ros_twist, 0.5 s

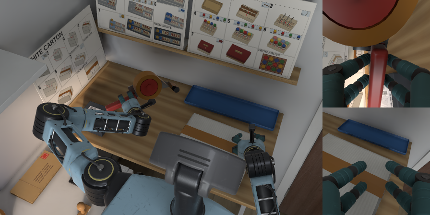R 532 1 1072, 75 33 -57, 47 -88 11, 27, tips 19 -22 131, 19 22 131, -19 23 131, -19 -23 131. L 512 492 1035, 61 70 -37, -4 -44 -90, 15, tips 18 18 131, 19 -13 130, -19 -16 130, -19 15 131. Base. Camera -207 -102 1993, 58 35 -74, 51 -86 -1

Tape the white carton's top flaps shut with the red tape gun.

right_twist: {linear: {x: 0.100, y: 0.035, z: 0.026}, angular: {x: 0.07, y: 0.19, z: 0.73}}
right_gripper: {position: 0.030}
right_thumb: {thumb_x: 0.000, thumb_y: 0.000, thumb_z: 0.000}
right_index: {index_x: 0.000, index_y: 0.000, index_z: 0.000}
right_middle: {middle_x: 0.000, middle_y: 0.000, middle_z: 0.000}
right_ring: {ring_x: 0.000, ring_y: 0.000, ring_z: 0.000}
left_twist: {linear: {x: -0.041, y: -0.034, z: -0.097}, angular: {x: -0.90, y: 0.28, z: 0.88}}
left_gripper: {position: 0.000}
left_thumb: {thumb_x: 0.000, thumb_y: 0.000, thumb_z: 0.000}
left_index: {index_x: 0.000, index_y: 0.000, index_z: 0.000}
left_middle: {middle_x: 0.000, middle_y: 0.000, middle_z: 0.000}
left_ring: {ring_x: 0.000, ring_y: 0.000, ring_z: 0.000}
cmd_vel: {linear: {x: 0.000, y: 0.000}, angular: {z: 0.000}}
